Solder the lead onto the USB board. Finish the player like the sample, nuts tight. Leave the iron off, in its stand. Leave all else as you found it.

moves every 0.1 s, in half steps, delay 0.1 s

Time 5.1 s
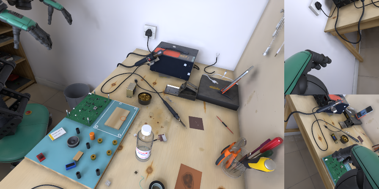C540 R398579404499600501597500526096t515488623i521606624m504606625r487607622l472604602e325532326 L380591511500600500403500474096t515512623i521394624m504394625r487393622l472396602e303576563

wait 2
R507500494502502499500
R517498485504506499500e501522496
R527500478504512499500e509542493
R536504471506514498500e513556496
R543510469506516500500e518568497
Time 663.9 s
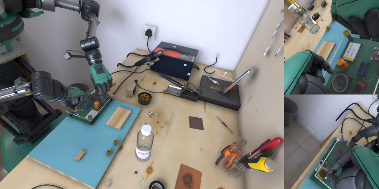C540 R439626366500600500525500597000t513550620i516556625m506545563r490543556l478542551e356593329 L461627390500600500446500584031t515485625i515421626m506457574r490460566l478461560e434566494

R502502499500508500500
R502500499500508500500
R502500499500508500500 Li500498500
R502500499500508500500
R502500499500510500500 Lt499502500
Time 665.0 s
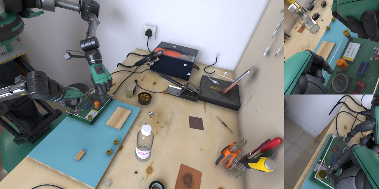C540 R439627366501600500536500593000t513550620i516556625m506545563r490543556l478542551e353594328 L461627390500600500446500584031t515485624i515421625m506457574r490460566l478461560e434566494

Rt502494500i501493495m500497505r500499504l501498506 Li500497500
Rt502474504i499514500m500499507r500497507l501498505
Rt501476503i498518501m500499508r500498507l500499503
Rm500500506r500499505l500500502
Rr500500502 Lt500503500
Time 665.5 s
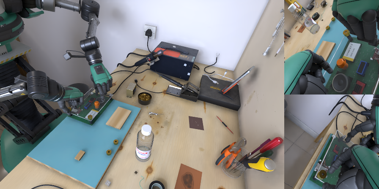C540 R439627366500600500536500593017t515524624i515570625m506543573r490540564l478539556e353594328 L461627390500600500446500584032t515485624i515420625m506457574r490460566l478461560e434566494

Ri500502500m500500502r500500502
Rl500500502
Lt499503500
Li499499500
Rl501500501
hold
Li500499500
Lt500502501
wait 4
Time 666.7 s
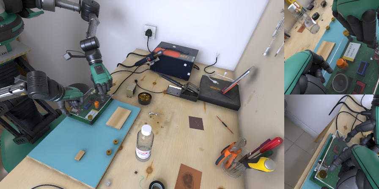C540 R439627366500600500536500593021t515522624i515572625m506543574r490540566l479539559e353594328 L461627390500600500446500584032t515486625i515420625m506457574r490460566l478461560e434566494

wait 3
Li501500500
hold
hold
R502500499500506500500 Li500501500
R502500499500512500500
R502500499500514500500
R502500499502514501500 Lt499502500
R500502500501514502500
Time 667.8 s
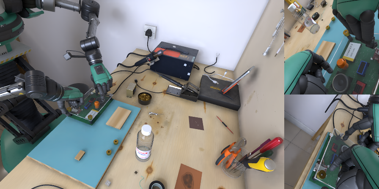C540 R439626366500600500544500590021t515522624i515572625m506543574r490540566l479539559e351595327 L461627390500600500446500584032t515486625i515420625m506457574r490460566l478461560e434566494

R501502502500516500500 Li499501501
R502500501499514498500
R502500499500514500500
R502500499500514500500 Li500501500
R502502499500514500500
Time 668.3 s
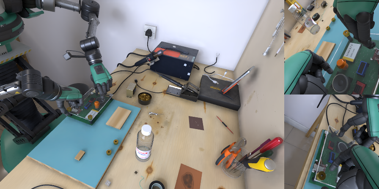C540 R439626366500600500555500583021t515522624i515572625m506543574r490540566l479539559e349596327 L461627390500600499446501584032t515486624i515421626m506457574r490460566l478461560e434566494

R502500499500514500500
R500500500500514500500
R500500500500510500500
hold
hold
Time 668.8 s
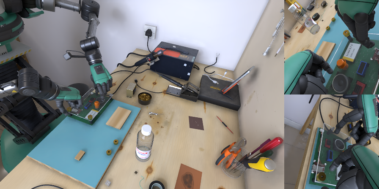C540 R439626366500600500563500578021t515522624i515572625m506543574r490540566l479539559e347597327 L461627390500600500446500584032t515486624i515421626m506457574r490460566l478461560e434566494

Rt500503500i500498500 Lt500501500i501501499
Rt500505500i500496500
Rt500505500i500496500
Rt500504500i500496500
Rt500504500i500496500 Li499500500
Rt500504500i500495500
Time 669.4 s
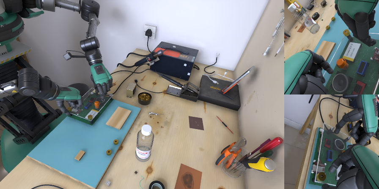C540 R439626366500600500563500578012t515528624i515567625m506543574r490540566l479539559e347597327 L461628390500600500446500584031t515486624i515421625m506457574r490460566l478461560e434566494

Rt500504500i500495500 Li499499500
Rt500504500i500495500 Li500499501
Rt500504500i500495500
Rt500504500i501495500
Rt500504500i501495500
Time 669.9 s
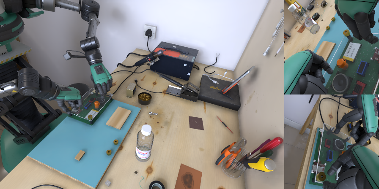C540 R439626366500600500563500578002t515534624i516559626m506543574r490540566l479539559e347597327 L461627390500600500446500584031t515486624i515422625m506457574r490460566l478461560e434566494

Rt500504500i501495500 Li500498500
Rt499504500i500495500 Lt499501501
Rt499504500i500495500
Rt500505500i500496500 Li500498500
Rt500501499
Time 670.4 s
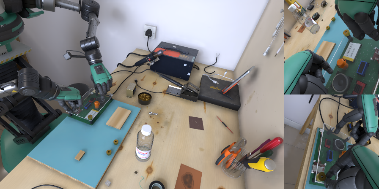C540 R439626366500600500563500578000t515540625i516553626m506543574r490540566l479539559e347597327 L461627390500600500446500584032t515485625i515420625m506457574r490460566l478461560e434566494

Rt502514495i503485494m500500498r500500498l500500499
Rt504530486i506469484m500500497r500500497l500500497
Rt507543473i510457469m500500497r500500497
Rt508543472i509457468m500500497r500500497l501500497 L499514502
Rt508535479i507464476m500500497r500500497l501501498 Lt499502500
Rt507501501i500501501m500500497r500500497l501501498
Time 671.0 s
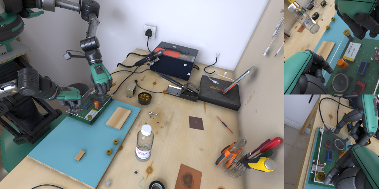C540 R439626366500600500563500578000t509557617i520531616m506545570r490540562l479540555e347597327 L461627390499600500446499584032t515485625i515420625m506457574r490460566l478461560e434566494

Rt511528482i505480483m500500497r500500497l500500498
Rt509514495i502491495r500500497l500500498 Li501500500
Rt507500502i499504502r500501499l500501499
Rt507495504i498509505m500498499r499502500l500500501
Rt507489505i497514505m500497501r500501503l500499503
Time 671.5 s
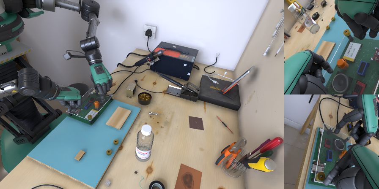C540 R439626366500600500563500578000t508552621i519539621m506546568r490541559l479541553e347597327 L461627390500600500446500584032t515486625i516420625m506457574r490460566l478461560e434566494

Rt507492504i498512504m500498503r500500504l500499504 Lt500501499i500501500
Rm500499504r500499505l500499504
Rt514540472i508468473m500500498r500500499l500501499 Lt500501500i499501501
Rt514540471i508467473l501501498 L499514504
Rt513537473i507471475m500500497
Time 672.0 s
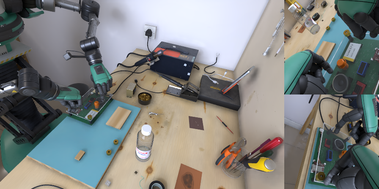C540 R439626366500600500563500578000t508557618i521529615m506546569r490541562l478540556e347597327 L461627390500600499446501584033t515486624i515421626m506457574r490460566l478461560e434566494

Rt513530478i505481483m500500498r500500497l501501498
Rt507485508i495525514m500498500r500501499l500500499
Rt506487507i495523513m500496502r500500501l500499501 Li500500499
Rt506485507i495523511m500496502r500500503l500499503 Lt500500501
Rm500497502r500499504l500499503
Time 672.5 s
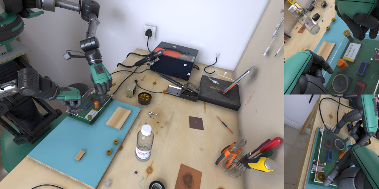C540 R439626366500600500563500578000t509553620i519537620m506545571r491541561l479540556e347597327 L461627390500600500446500584032t515486624i515421625m506457574r490460566l478461560e434566494

Rm500499502r500500503l500499503
Rm500499503r500500503
Rt507493503l500500502
Ri498511504 Lt500500499
hold
hold
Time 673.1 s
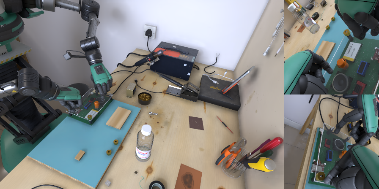C540 R439626366500600500563500578000t507548622i519540621m506543574r491541566l478539559e347597327 L461628390500600500446500584032t515486624i515421625m506457574r490460566l478461560e434566494

hold
Lt500500501
R502502499500504500500
R502502499500508500500 Li500499501
R502502499500510500500
R502500501500508500500 Lt499500500
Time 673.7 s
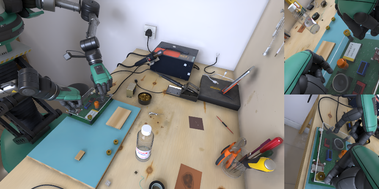C540 R439627365500600500565500576000t507548622i519540622m506543574r491541566l478539560e347597327 L461627390500600500446500584032t515486624i515421625m506457574r490460566l478461560e434566494

R501500502500508500500 L499516502
R500500500500508500500
R502502499500508500500
R502502499500508500500 L499514502t500499500
R501502502501508502500
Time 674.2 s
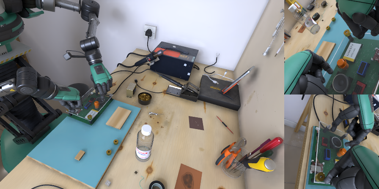C540 R439626365501600500570500571000t507548622i519540622m506543574r491541566l478539560e345598326 L461627390500600500446500584032t515486624i515421626m506457574r490460566l478461560e434566494

R500500500500508500500 Li500498500
R500500500500508500500
R502500499500508500500
R502502501500510500500
R502502501500508500500
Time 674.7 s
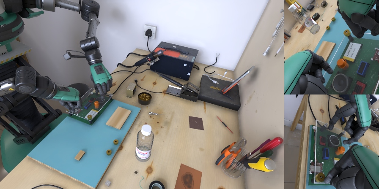C540 R439626365500600500575500566000t507548622i519540622m506543574r491541566l478539560e344598326 L461627390500600500446500584032t515486624i515421626m506457574r490460566l478461560e434566494

R500500500500508500500
R500500500500508500500
R500502500500508500500
R501502502500508500500 Li501497500
R501502502500508500500
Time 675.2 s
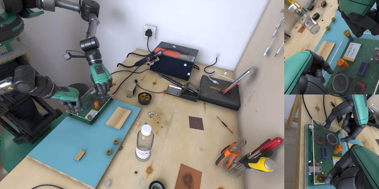C540 R439626365500600500580500560000t507548622i519540622m506543574r491541566l478539560e343599327 L461627390500600500446500584032t515486624i515421626m506457574r490460566l478461560e434566494

R501500502501508502500
R502500501501508502500 Lt500499501
R502500501500508500500
R501502502500508500500
R500502500500510500500 Li499500499
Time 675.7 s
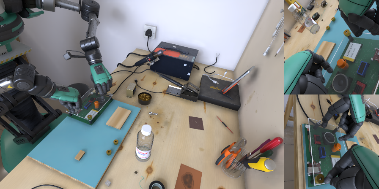C540 R439626365500600500584500554000t507548622i519540622m506543574r491541566l478539560e343599327 L461627390500600500446500584033t515486625i516419626m506457574r490460566l478461560e434566494

R501502502500510500500
R501502502500508500500 Li499501500
R501502502500506500500 Lt501499500i500501501
hold
Li500501500
